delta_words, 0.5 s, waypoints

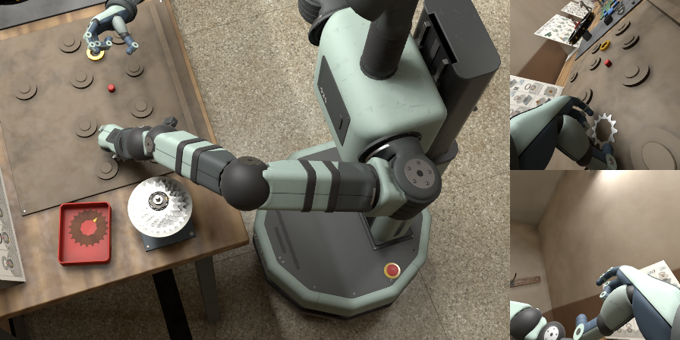R -254 1347 779, 32 0 -95, -82 -50 -27, 37, tips 13 5 95, 13 74 96, 5 36 62, -8 34 55. L -267 1585 679, 1 100 0, 83 -1 -56, 36, tips 13 -6 94, 13 -73 95, 5 -37 62, -8 -34 56. Base. Camera 2453, 1 93 37, 100 -1 0

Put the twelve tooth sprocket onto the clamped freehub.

R right 0 close 1t500500500i500499500m500500500r500500500 L left 1 down 8 near 1 close 1t500500500i500500500m500500500r500501500 B500500500
